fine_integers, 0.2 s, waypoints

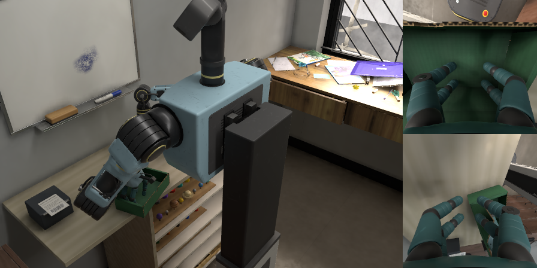R 471 -98 975, -18 18 -97, -98 -6 17, 23, tips 19 -19 131, 19 20 131, -19 17 131, -19 -20 131. L 374 61 868, 3 1 -100, -31 95 0, 46, tips 18 31 131, 19 -31 131, -19 -30 131, -19 30 131. Base. Camera -526 713 1865, 55 -63 -55, -76 -65 0
47124,-9791,97514,-22482,21481,4045,2332,1881,-1947,13113,1857,2005,13085,-1857,1711,13079,-1857,-1976,13076,37437,6073,86812,-4843,30676,115,4557,1847,3077,13108,1857,-3099,13095,-1857,-2991,13101,-1857,2993,13076,0,0,0

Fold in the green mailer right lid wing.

45621,-9889,97370,-19648,23309,4554,2294,1880,-1916,13105,1857,1999,13091,-1857,2111,13079,-1857,-1945,13085,37421,6218,85981,-4816,30550,186,4651,1761,3075,13123,1857,-3273,13193,-1857,-3020,13103,-1857,3022,13078,-8,-3,-1
